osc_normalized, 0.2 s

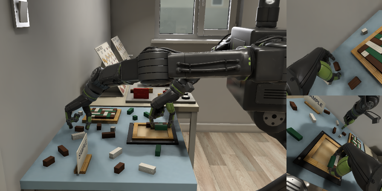R 350 -26 31, 0 0 -100, 100 9 0, 28, tips 15 17 124, 15 75 125, 6 45 63, -10 42 56, -22 41 51. L 663 6 21, 0 0 -100, -100 4 0, 32, tips 15 -14 124, 15 -79 126, 6 -44 75, -10 -40 66, -22 -39 59. Base. Camera 318 911 419, 10 -95 -28, -99 -11 1

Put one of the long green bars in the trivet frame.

[-0.002, -0.004, 0.001, 0.000, 0.000, 0.000, 0.74, 0.000, 0.000, 0.000, 0.000, 0.000, 0.000, 0.000, 0.000, 0.000, 0.000, 0.000, 0.000, 0.000, 0.000, 0.000, 0.000, 0.000, 0.000, 0.000, 0.000, 0.000, 0.33, 0.000, 0.000, 0.000, 0.000, 0.000, 0.000, 0.000, 0.000, 0.000, 0.000, 0.000, 0.000, 0.000, 0.000, 0.000, 0.000, 0.000, 0.000]
